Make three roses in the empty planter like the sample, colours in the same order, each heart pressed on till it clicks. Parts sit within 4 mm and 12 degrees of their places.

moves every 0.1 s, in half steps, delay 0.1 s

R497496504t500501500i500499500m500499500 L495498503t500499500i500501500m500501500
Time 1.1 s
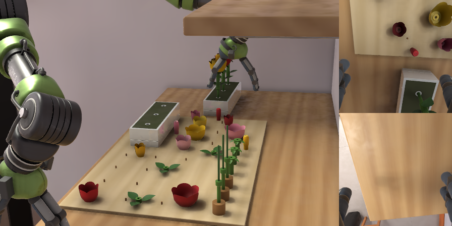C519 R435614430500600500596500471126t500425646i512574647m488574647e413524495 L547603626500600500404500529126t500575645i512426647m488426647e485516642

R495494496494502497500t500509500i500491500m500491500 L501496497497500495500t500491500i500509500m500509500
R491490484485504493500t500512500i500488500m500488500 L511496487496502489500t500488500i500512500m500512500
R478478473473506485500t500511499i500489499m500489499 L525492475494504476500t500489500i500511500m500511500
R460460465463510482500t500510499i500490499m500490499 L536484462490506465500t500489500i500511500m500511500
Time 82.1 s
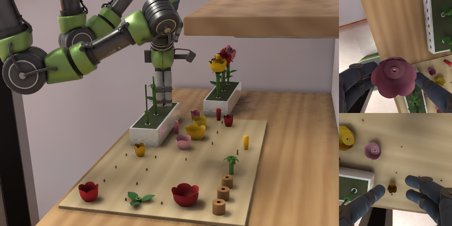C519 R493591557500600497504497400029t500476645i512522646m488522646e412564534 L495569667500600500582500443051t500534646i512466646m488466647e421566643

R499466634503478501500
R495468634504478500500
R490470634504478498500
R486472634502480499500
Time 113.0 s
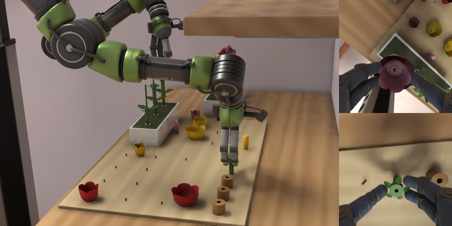C519 R534620525500600500475500403022t500480645i512519646m488520646e446546523 L491583626499600503537503407039t500528645i512472647m488472647e407566640

Rt500499500i500496500 Lt500504500i500495500m500495500
Ri500500501m500498500 Lt500505500
Rt500504499i500499499m500498499
Rm500499499
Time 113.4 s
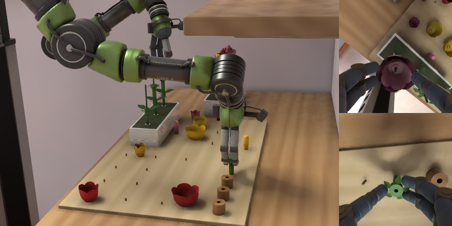C519 R534620525500600500475500403020t500479645i512517647m488517647e446546523 L491584626499600503537503407048t500532645i512468647m488467646e407566640

hold
R498496501i500498499 L497496499
R498478501m500497499 L497480499
R495458503 L502464504
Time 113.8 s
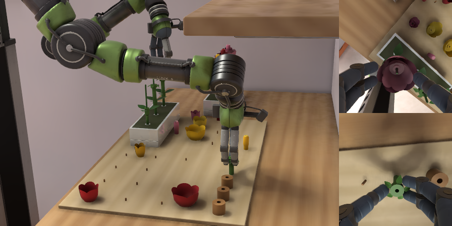C519 R534620525500600500475500403019t500482645i512518646m488518646e446546523 L491583626499600503537503407050t500534645i512467647m488467646e407566640

R485432514 L524460522500498500500
R469416528 L552472541500494500500
R451410549 L576506550500490500500
R434412566 L587538542500488500500
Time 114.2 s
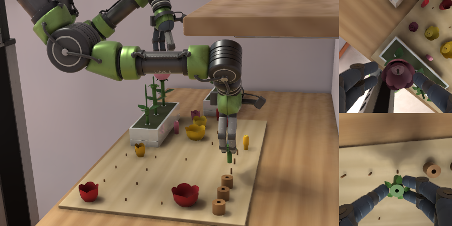C519 R532611527500600500475500403019t500482645i512518646m488518646e442549524 L494578628499600503538503408050t500534645i512467647m488467646e414566640

R423418580500500500500 L584570508497486499500
R415424586 L572588474499486498500
R412432588 L555604453499486498500
R410436589 L542614450499486498500
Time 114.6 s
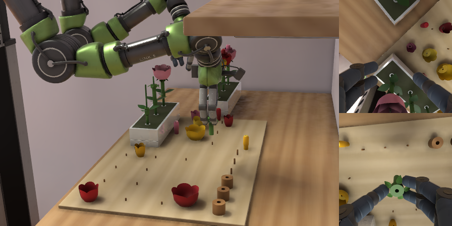C519 R521597539501600500475500403019t500482645i512518646m488518646e431557530 L509588632498600501545502411050t500534645i512467647m488467646e423566641

R410440589 L531618463498488496500
R411442591 L519616475498488496500
R411446591 L510598488
R409448592 L502576495499494498500
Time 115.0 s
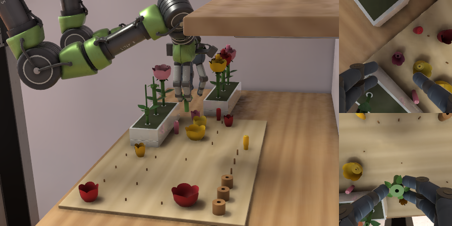C519 R504585556501600500475500403019t500482645i512518646m488518646e417562536 L516609624499600500552501415050t500534645i512467647m488467646e421566640

R407452592 L499544498
R407454592
R412462588500502500500 L497506499
R418470583
